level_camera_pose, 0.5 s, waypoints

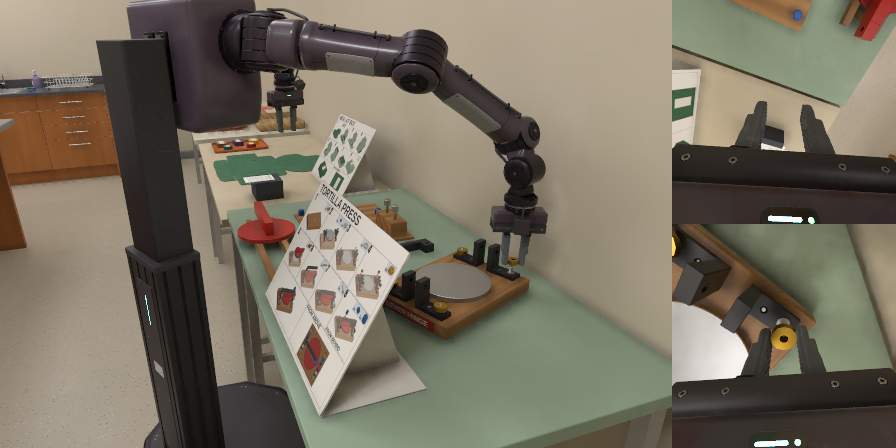R 392 495 1011, -1 100 0, 99 1 -13, 26. L -168 297 1621, -1 100 0, -83 -1 -56, 35. Base. Camera 1396, -1 37 93, 100 2 0
R598624503499600500599501487026 L458574655499600500417499444035 B500500500

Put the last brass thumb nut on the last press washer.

R598627503499600500599501487000 L458574655499600500417499445035
